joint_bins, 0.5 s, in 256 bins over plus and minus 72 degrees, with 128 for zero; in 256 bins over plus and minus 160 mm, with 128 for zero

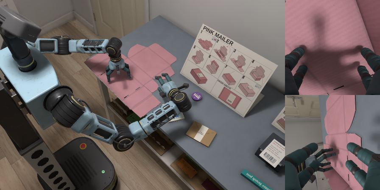R joints 25 22 8 78 84 -92 105, 554 -217 913, 26 88 -39, -7 -38 -92, 49, tips 19 -33 131, 19 33 131, -19 33 131, -19 -33 131. L joints 50 13 -59 90 49 -106 31, 457 25 832, 0 0 -100, -87 49 0, 97, tips 19 57 131, 19 -57 131, -19 -56 131, -19 56 131. Torso joints 665. Base. Camera -57 -857 1981, 36 48 -80, 76 -65 -4

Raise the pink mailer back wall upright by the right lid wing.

144 120 119 93 118 143 116 113 128 128 128 128 128 128 128 128 128 128 128 128 122 126 131 127 121 127 165 223 128 128 128 128 128 128 128 128 128 128 128 128 128 128 128 128
